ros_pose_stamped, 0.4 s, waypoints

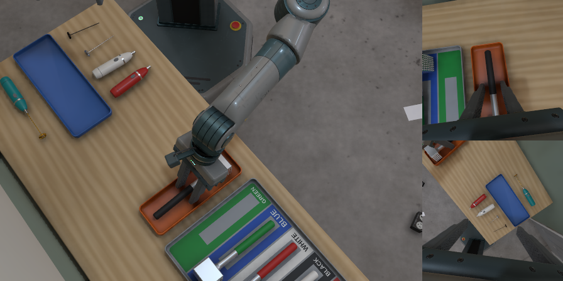R 502 -143 309, 0 0 -100, 0 -100 0, 128. L 830 143 20, 23 -23 -95, -70 -71 0, 40. Camera 1183 251 1184, -39 -5 -92, -11 99 -1
right_pose: {position: {x: 0.5020, y: -0.1433, z: 0.3089}, orientation: {x: 1.000, y: 0.000, z: -0.001, w: 0.000}}
right_gripper: {position: 0.1280}
left_pose: {position: {x: 0.8296, y: 0.1433, z: 0.0202}, orientation: {x: 0.912, y: -0.374, z: 0.153, w: 0.063}}
left_gripper: {position: 0.0405}

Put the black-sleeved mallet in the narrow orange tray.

right_pose: {position: {x: 0.5023, y: -0.1434, z: 0.3088}, orientation: {x: 1.000, y: 0.000, z: 0.000, w: 0.000}}
left_pose: {position: {x: 0.8258, y: 0.1483, z: 0.0570}, orientation: {x: 0.913, y: -0.374, z: 0.152, w: 0.062}}
